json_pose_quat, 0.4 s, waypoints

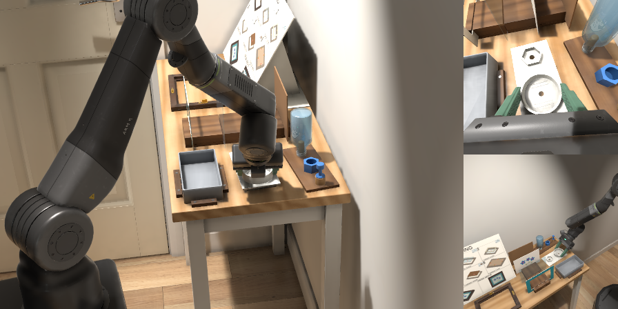R 537 324 29, 16 62 -77, 97 -26 -1, 70. Base. Camera 114 -1154 989, 21 83 -51, 96 -27 -5
{"arm": {"position": [0.537, 0.324, 0.029], "rotation": [0.211, -0.746, -0.571, -0.269], "gripper": 0.070}, "base": [0.000, 0.000, 0.000]}

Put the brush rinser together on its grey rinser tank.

{"arm": {"position": [0.533, 0.323, 0.046], "rotation": [0.208, -0.744, -0.572, -0.277], "gripper": 0.060}}
